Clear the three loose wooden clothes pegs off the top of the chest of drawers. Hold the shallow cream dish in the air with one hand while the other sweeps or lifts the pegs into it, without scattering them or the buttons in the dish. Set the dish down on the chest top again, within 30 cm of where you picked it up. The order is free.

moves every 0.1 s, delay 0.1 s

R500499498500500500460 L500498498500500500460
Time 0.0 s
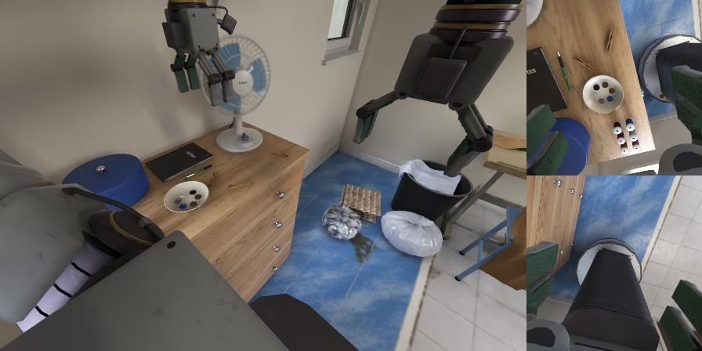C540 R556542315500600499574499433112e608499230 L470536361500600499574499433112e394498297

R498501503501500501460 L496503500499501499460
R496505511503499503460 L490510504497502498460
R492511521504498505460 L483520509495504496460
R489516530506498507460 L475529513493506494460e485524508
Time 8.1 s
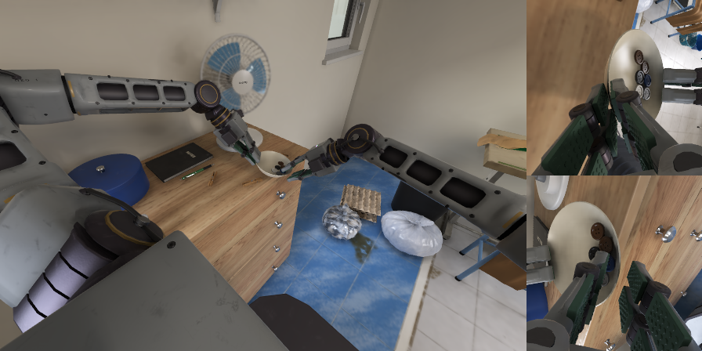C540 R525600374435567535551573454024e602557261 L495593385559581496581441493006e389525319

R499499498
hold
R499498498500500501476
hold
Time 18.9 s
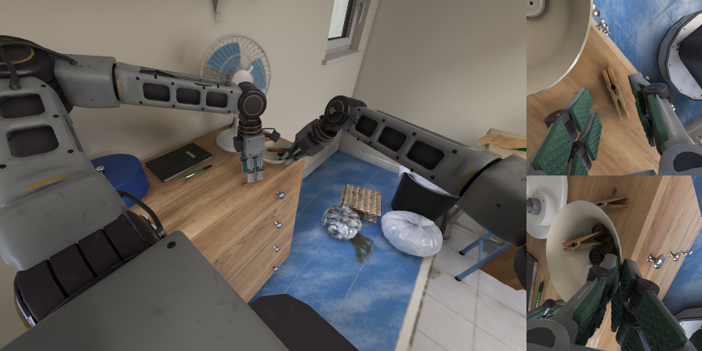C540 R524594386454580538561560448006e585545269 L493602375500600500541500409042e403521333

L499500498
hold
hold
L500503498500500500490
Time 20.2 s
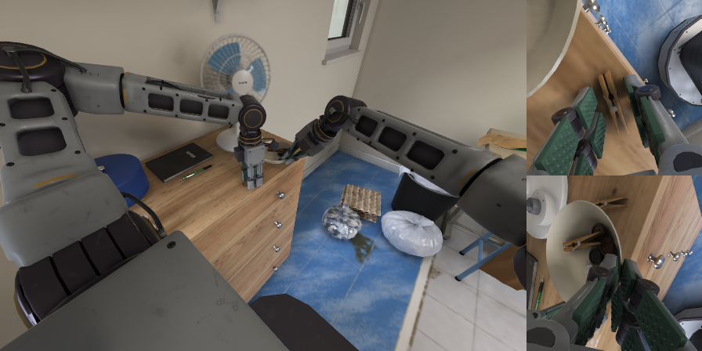C540 R524594386454580538561560448006e586545269 L493609374500600500544500410032e404523335

hold
hold
hold
hold
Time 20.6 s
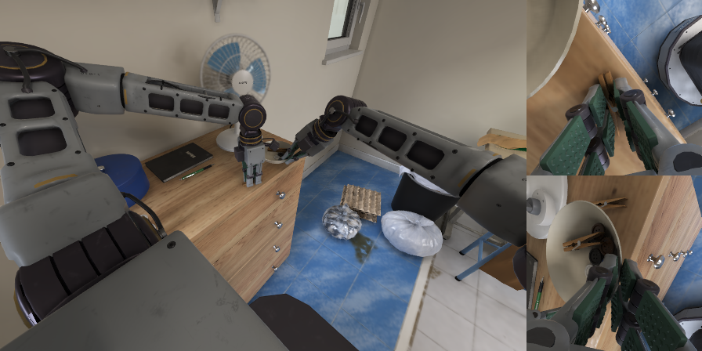C540 R524594386454580538561560448006e586545269 L493609374500600500544500410011e404523335

hold
L500495498
L500488498
L499481498
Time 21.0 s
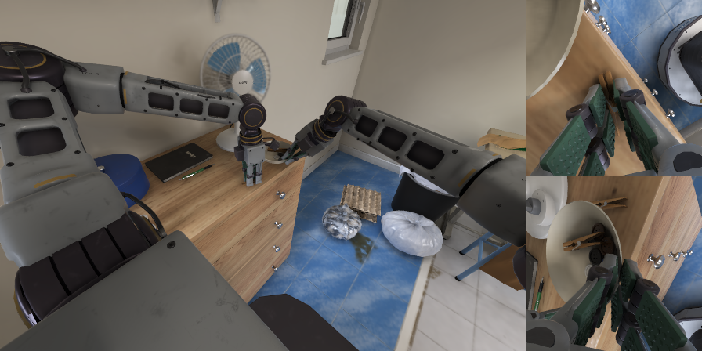C540 R524594386454580538561560448006e586545269 L493608374500600500544500410011e404523335

L499475498e501492496
L499474498
L500479498
L500488498
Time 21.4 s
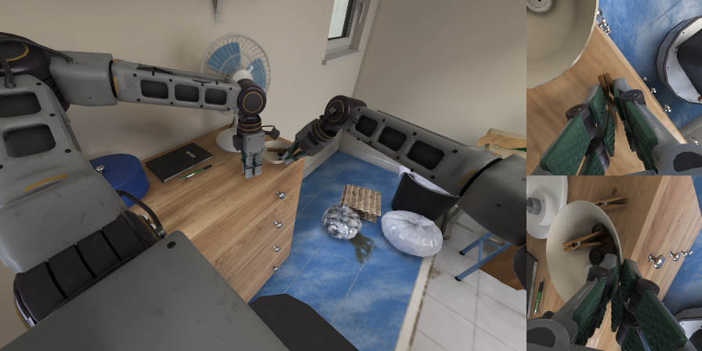C540 R524593386454580538561560448006e586545269 L493598374500600500544500410011e403520333

hold
hold
L500498498
hold
L500494498500502500500
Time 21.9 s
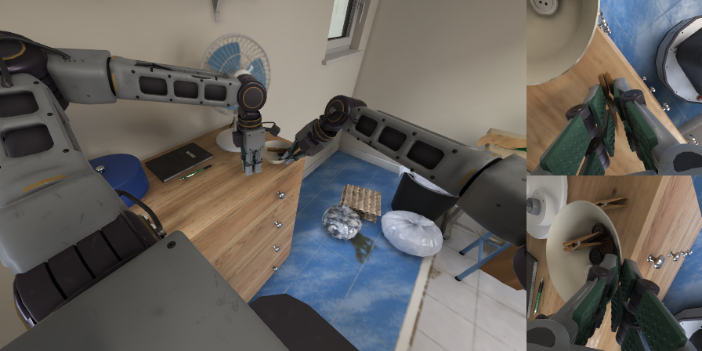C540 R524594386454580538561560448006e585545269 L493596374500600500544500410011e403519332

L500487498500505500500
L501480500500509500500
L504475503500514501500
L510476507500517501500
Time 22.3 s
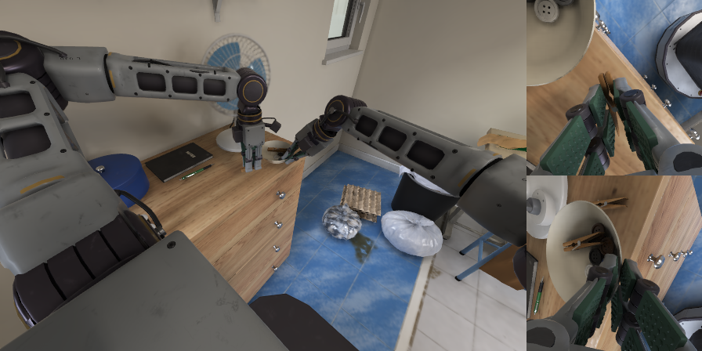C540 R524593386454580538561560448006e586545269 L493592375500600500537500407011e403519332

L516481512500517500500
L520488518500517500500e528480510
L524494521500517500500e533478511
L526498523501517499500e535486514
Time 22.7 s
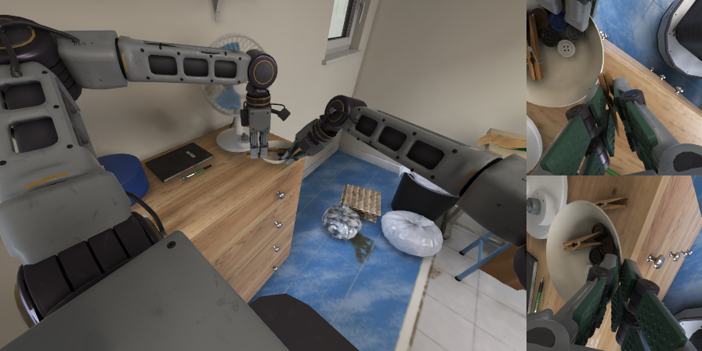C540 R525594386454580538561560448006e586545269 L499584381499600499512499401011e411513335

L526500523501517499500
L522503519501515499500
L516510513501510499500
L508515508501505499500
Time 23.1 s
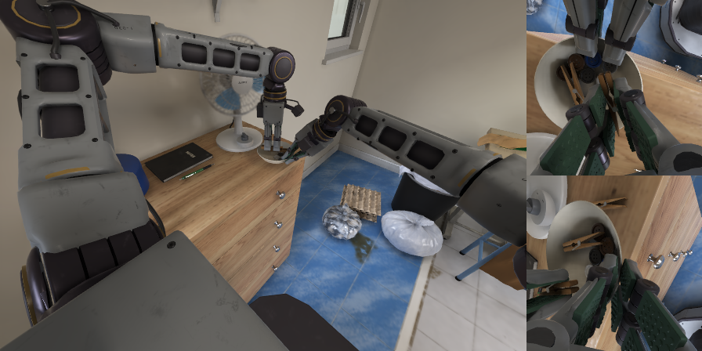C540 R524594386454580538561560448006e585545269 L510585391499600500487499401011e424509341

L502517503
L500514499500500500500
L500508498500500500500
L500501498501500500510
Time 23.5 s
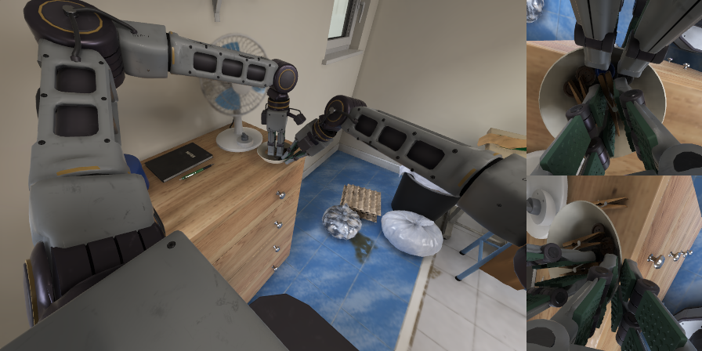C540 R524593386454580538561560448006e585545268 L512592393500600500482500402011e428510343

L499499498500500500508
L499498498500500500500
hold
L500494499
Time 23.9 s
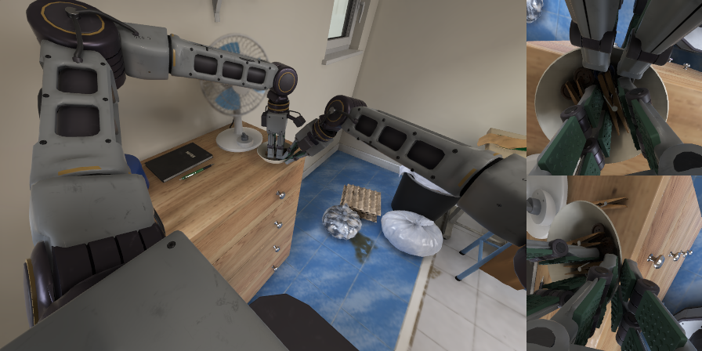C540 R524593386454580538561560448006e585545269 L512593393500600500482500402019e427511344

L500487499
L501479501
L503475508500502500500
R497498496 L506478517500504501500
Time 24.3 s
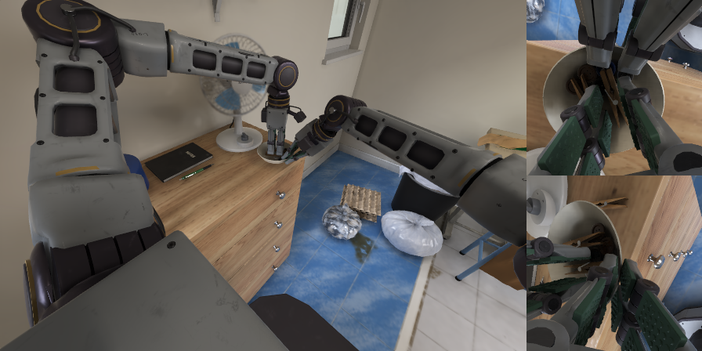C540 R524594386454580538561560448006e585545268 L512588394500600500482500402019e427510343

R491498494 L508488526501505502500
R484498491 L509497532501506502523
R478498488 L509502533501506502500
R474498486e495492501 L507508527501507501500
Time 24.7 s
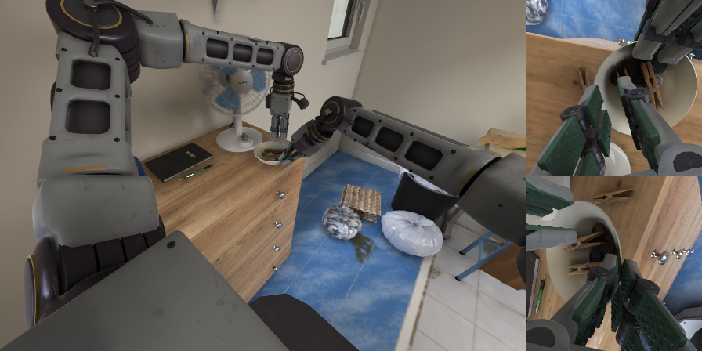C540 R520593384454580539561560448006e585544268 L515583406497600500475500403024e436509346

R473498485500500500500 L505519519501508501500
R477497487 L502528510501507502500
R483498490 L501532503502506502500
R490498493 L500529500502505501500
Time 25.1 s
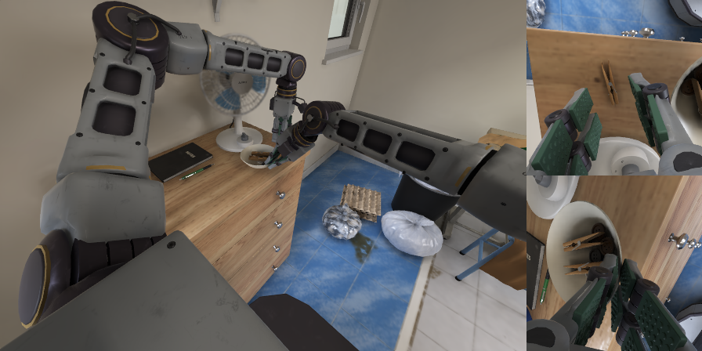C540 R509593379455580539561559448006e584540268 L517591415495600501465499407042e445512350

L500521499501504501500e507506504
L500512498e507504503
Le504503502
hold
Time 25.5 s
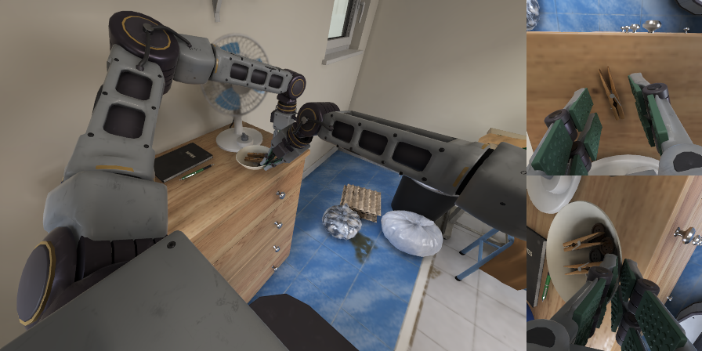C540 R507594378455580538561559448006e584539268 L517602416493600503459500409042e447515351

hold
hold
L500498499500501500500
L500499499500501500490
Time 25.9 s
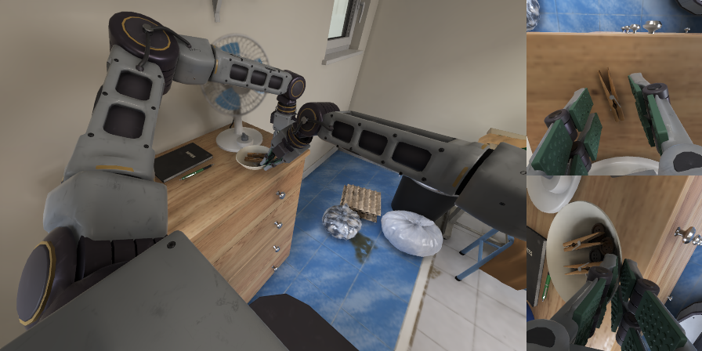C540 R507594378455580538561559448006e584539268 L517602416493600503459500409042e447515351

L498503500
L496508502500500499500
L496511502
L497511501
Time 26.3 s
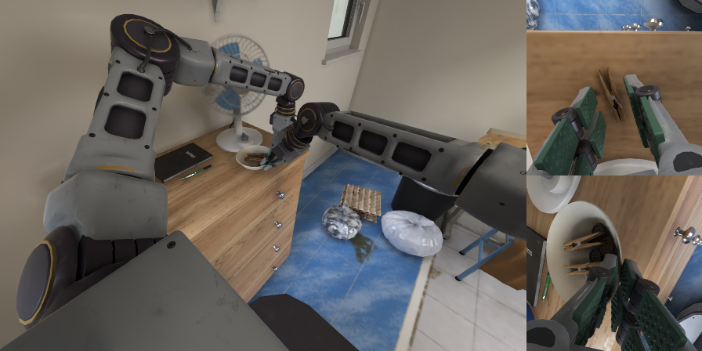C540 R507594378455580538561559448006e584539268 L516604417494600503458500409032e447516352

L499506499
L500501498
L500499498
L500498498500500500468
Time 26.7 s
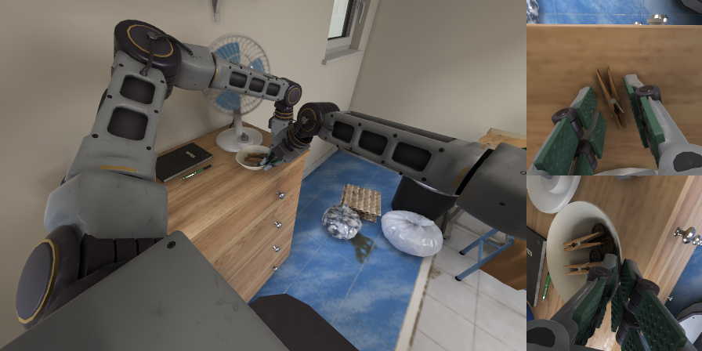C540 R507594378455580538561559448006e584539268 L516608417494600503458500409032e447518353

hold
hold
hold
hold
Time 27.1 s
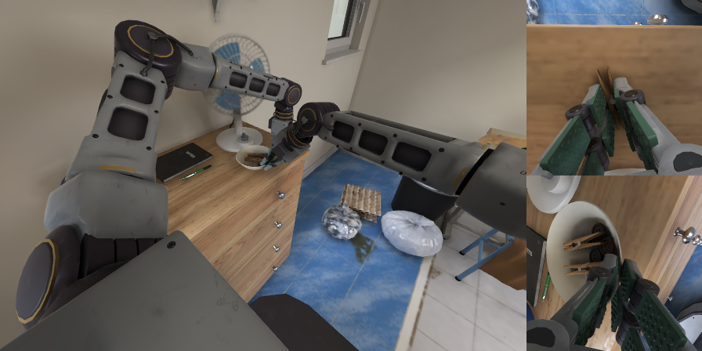C540 R507594378455580538561559448006e584539268 L516608417494600503458500409012e447518353

hold
hold
L500492498
L500485498
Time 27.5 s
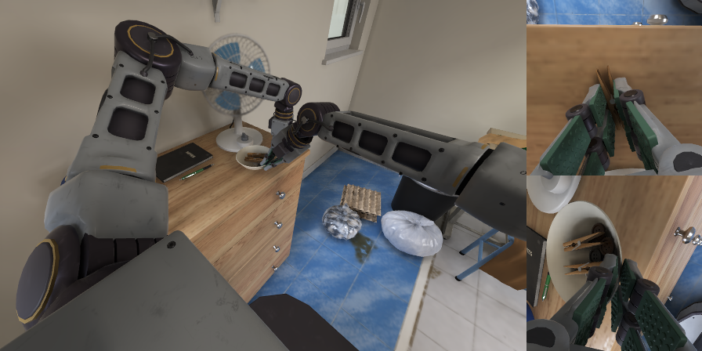C540 R507594378455580538561559448006e584539268 L516608417494600502458500409011e447518353

L501477497
L501473497
L501476498
L501483498
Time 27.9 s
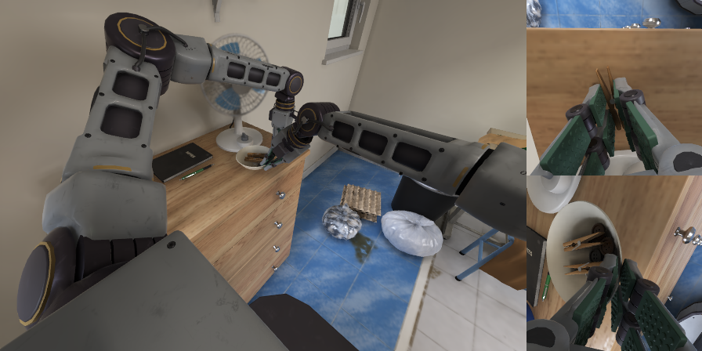C540 R507594378455580538561559448006e584539268 L516599417494600503458500409011e446515351

L500490498
hold
hold
hold
hold
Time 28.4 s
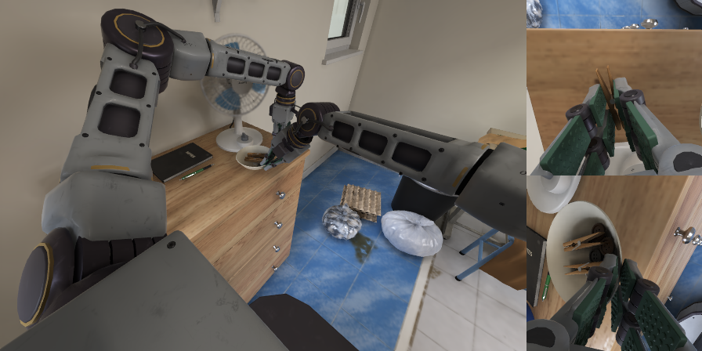C540 R507594378455580538561559448006e584539268 L516596417494600502458500409011e446514351

hold
R500498498
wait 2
L498490495501498500500
L495481492501497500500
L488473485500495500500e489489492
L482472477500492501500
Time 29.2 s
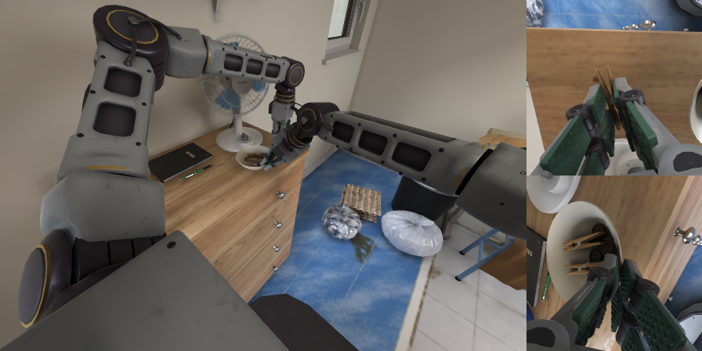C540 R507594378455580538561559448006e584539268 L515592415494600503461501408011e443513349

L476478470500491501500
L472489465500492501500
L470496464500492500500
L471499465499492501500
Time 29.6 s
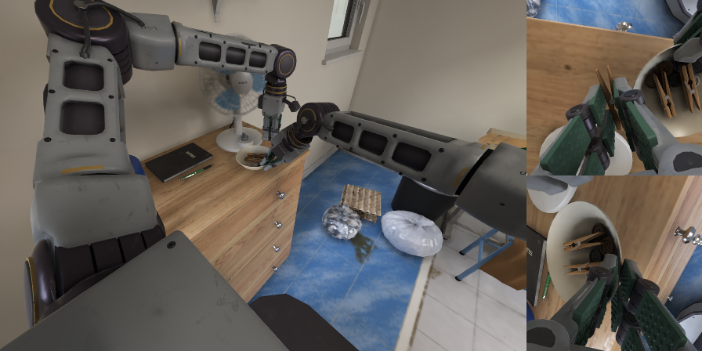C540 R507594378455580538561559448006e584539268 L506584404494600503472501404011e429509343

L475503469499493501500
L480507475499495501500
L488512484499497501500
L495513493
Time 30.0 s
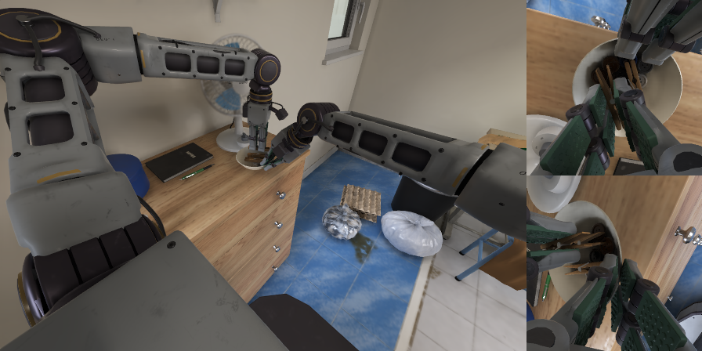C540 R507594378455580538561559448006e584539268 L496586391494600502481501402011e414514338

L499509497
L499504498500500500510
L499500498501500500508
hold
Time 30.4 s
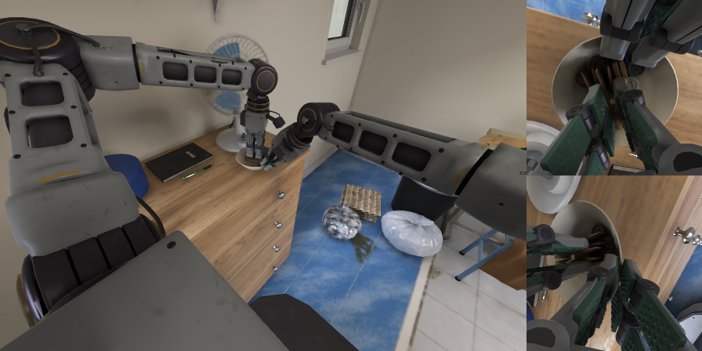C540 R507594378455580538561559448006e584539268 L495591389493600501482500402012e412516338

hold
L500497499
L500490499e504495499
L499481498e502493497
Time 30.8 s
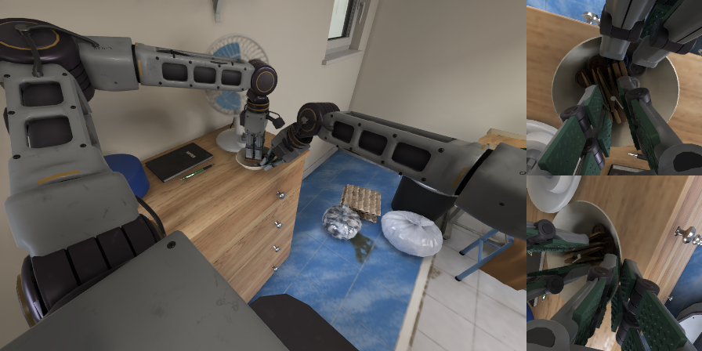C540 R507594378455580538561559448006e584539268 L495591389493600502482501402019e413516338

L491473494e493498494
L481469490
L477475489e478517493
L478485490499499500500e481521496
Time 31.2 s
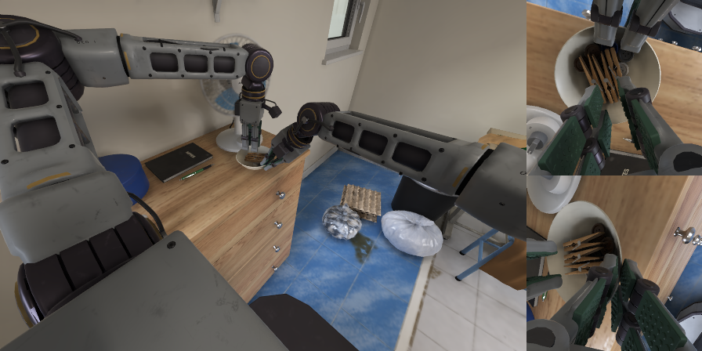C540 R507594378455580538561559448006e584539268 L491581387493600502482501402019e408516335

L480491491
L481492491e487509492
L481491490500500501540e488497486
L479490489500500501540e489486480
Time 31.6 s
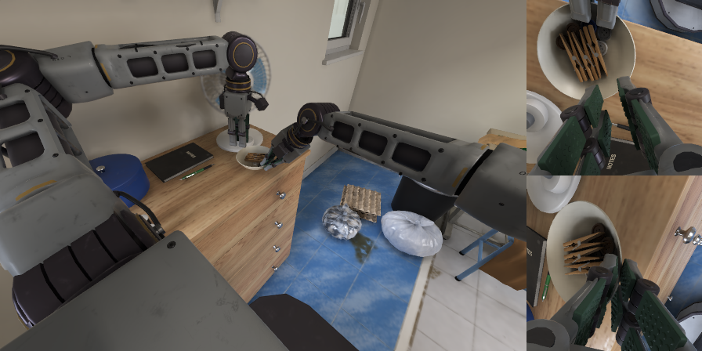C540 R507594378455580538561559448006e584539268 L482576384494600502482500402019e400524331

L478489488500500501540e491479476
L477489488500500501540e492476474
L474488488500500500523e492475469
L468485486e489481465
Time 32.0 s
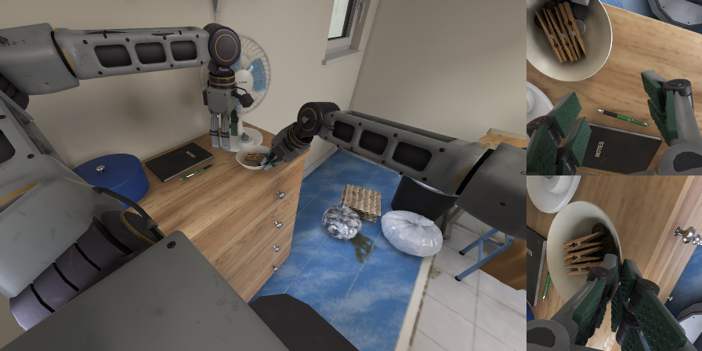C540 R507594378455580538561559448006e584539268 L473572380493600502482501402077e394516320

L470486486
L480490489
L490494494
hold
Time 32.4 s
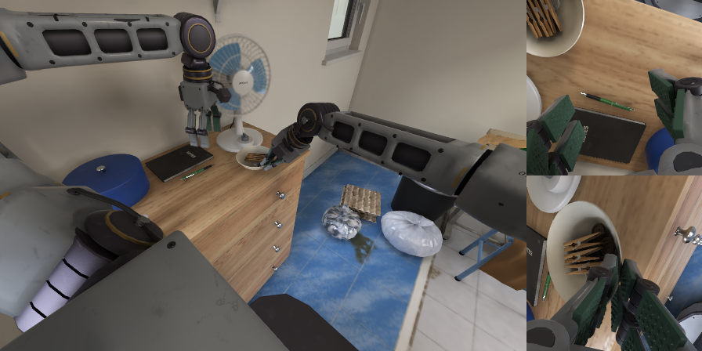C540 R507594378455580538561559448006e585540269 L461567375494600502482501402080e390510306

hold
L500499498
hold
hold
